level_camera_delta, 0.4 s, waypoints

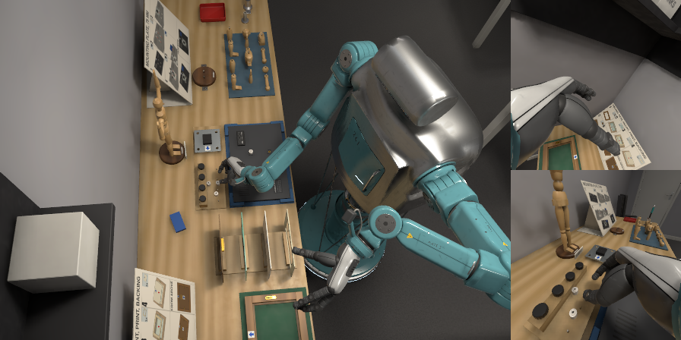R -89 1507 721, -59 80 -10, -16 0 99, 14, tips 15 26 124, 15 68 125, 7 43 74. L 119 982 224, -87 49 4, -1 -11 99, 96, tips 15 12 123, 21 -106 124, 4 -106 125. Base. Camera 1591, 2 90 44, 100 -3 0

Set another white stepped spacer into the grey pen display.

R453561500500500500499t500500500i500500500m500500500 L500500500500500500500
